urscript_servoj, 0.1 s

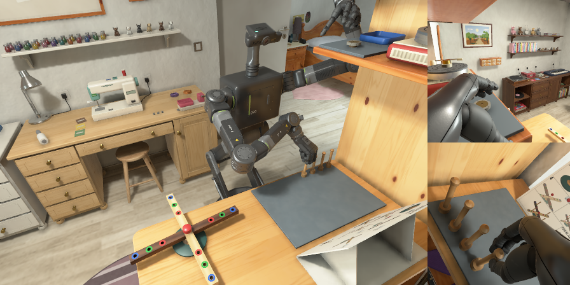R joints 70 12 -85 120 34 -95 78, 352 77 103, 0 0 -100, 92 38 0, 3, tips 15 36 124, 24 57 126, 6 50 125, -10 40 65, -21 39 59. L joints 118 43 -35 100 98 -85 66, 333 116 679, 14 -74 -65, -88 21 -43, 96, tips 15 12 123, 21 -106 124, 4 -106 125, -13 -107 122, -28 -104 102. Torso joints 289. Base. Camera 968 -710 848, -75 37 -55, 48 88 -7
servoj([1.2190, 0.2028, -1.4782, 2.1018, 0.5927, -1.6587, 1.3572]) # right
rq_move(247) # right
set_thumb([0.015, 0.036, 0.124]) # right
set_index([0.024, 0.057, 0.126]) # right
set_middle([0.006, 0.050, 0.125]) # right
set_ring([-0.010, 0.040, 0.065]) # right
set_little([-0.021, 0.039, 0.059]) # right
servoj([2.0607, 0.7516, -0.6160, 1.7396, 1.7069, -1.4800, 1.1553]) # left
rq_move(0) # left
set_thumb([0.015, 0.012, 0.123]) # left
set_index([0.021, -0.106, 0.124]) # left
set_middle([0.004, -0.106, 0.125]) # left
set_ring([-0.013, -0.107, 0.122]) # left
set_little([-0.028, -0.104, 0.102]) # left
set_torso([0.289])
set_base([0.000, 0.000, 0.0000])

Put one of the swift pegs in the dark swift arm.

rq_move(255) # right
set_thumb([0.016, 0.046, 0.121]) # right
set_index([0.022, 0.051, 0.124]) # right
set_middle([0.006, 0.047, 0.123]) # right
set_ring([-0.010, 0.040, 0.062]) # right
set_little([-0.020, 0.039, 0.056]) # right
set_base([0.000, 0.000, -0.0001])
